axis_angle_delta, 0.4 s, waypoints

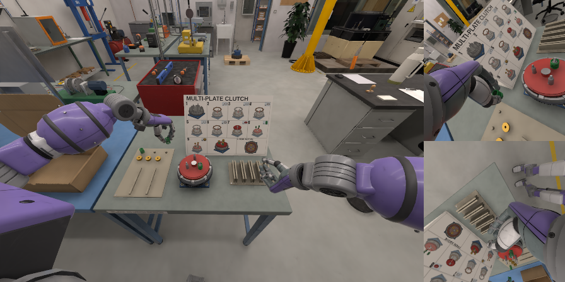R 410 -91 1021, 75 57 -33, -36 -6 -93, 14, tips 14 23 124, 24 50 125, 7 52 125, -10 43 56. L 466 311 1019, 1 0 -100, -89 45 0, 12, tips 15 -32 124, 24 -58 125, 7 -60 126, -10 -43 55. Base. Head 14 45. Camera 83 19 1437, 69 17 -70, 24 -97 0

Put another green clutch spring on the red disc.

right position: 0.0 0.0 0.0; gripper: 1.4; thumb: 0.0 0.0 0.0; index: 0.0 0.0 0.1; middle: 0.0 0.0 0.0; ring: 0.0 0.0 0.0
left position: -2.2 -12.4 0.0; rotation: -0.76 0.51 -0.39 0.3; gripper: 0.1; thumb: 0.1 -1.2 -0.4; index: -0.1 0.4 -0.1; middle: -0.1 0.7 -0.3; ring: 0.0 0.0 0.0
